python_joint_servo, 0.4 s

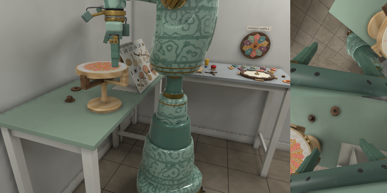R joints 101 10 -103 111 101 -90 -63, 392 31 296, 33 8 -94, 24 -97 0, 100. L joints 38 124 -62 131 118 -67 -137, 199 494 291, 0 -1 -100, 24 -97 1, 99. Torso joints 487. Base. Camera 0 1139 434, 14 -91 -38, -99 -16 2
right.servo_j([1.763, 0.172, -1.804, 1.934, 1.754, -1.564, -1.104])
right.gripper.move(0.100)
left.servo_j([0.662, 2.169, -1.090, 2.283, 2.060, -1.167, -2.397])
left.gripper.move(0.099)
torso.move(0.487)
base.move(0.000, 0.000, 0.000)

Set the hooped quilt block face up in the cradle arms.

right.servo_j([1.763, 0.170, -1.806, 1.932, 1.756, -1.565, -1.102])
left.servo_j([0.663, 2.175, -1.093, 2.281, 2.065, -1.170, -2.403])
